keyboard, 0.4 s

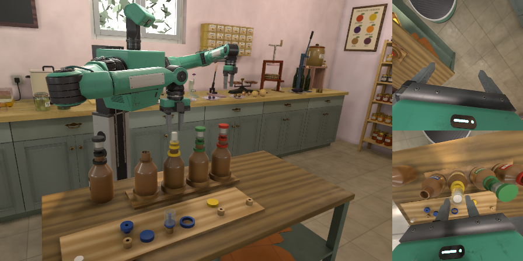R -72 300 973, 0 100 0, 85 0 53, 38. L 206 198 1582, 0 100 0, 41 0 91, 110. Base. Camera 578, 1 30 95, 100 -4 0

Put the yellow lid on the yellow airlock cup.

R> d2 r11 s1 z2
